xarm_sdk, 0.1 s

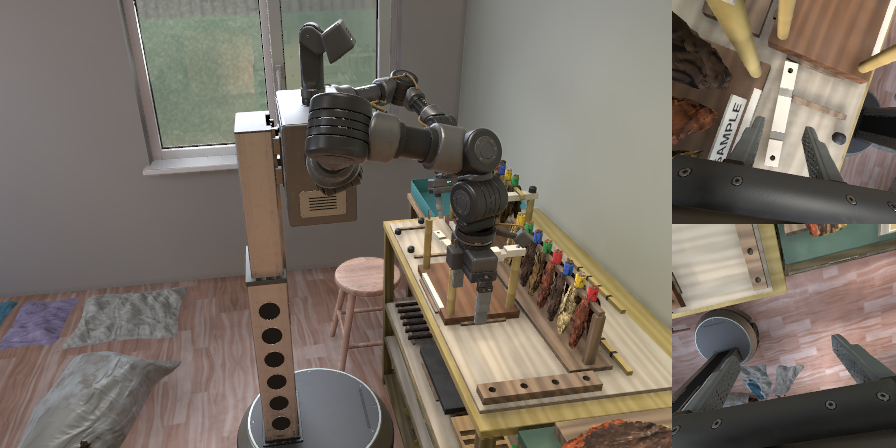R 270 -600 335, 0 0 -100, 0 -100 0, 110. L 495 138 135, 4 -37 -93, -99 -12 1, 46. Camera -79 -1394 931, 11 88 -46, 99 -14 -3
right.set_servo_cartesian([269.6, -599.6, 334.7, 180.0, 0.0, 0.0])
right.set_gripper_position(850)
left.set_servo_cartesian([494.7, 137.5, 134.6, 179.4, -21.8, -82.9])
left.set_gripper_position(357)

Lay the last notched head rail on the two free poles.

right.set_servo_cartesian([269.3, -599.8, 334.7, 180.0, 0.0, -0.1])
left.set_servo_cartesian([494.7, 137.4, 93.5, 179.8, -22.0, -82.8])
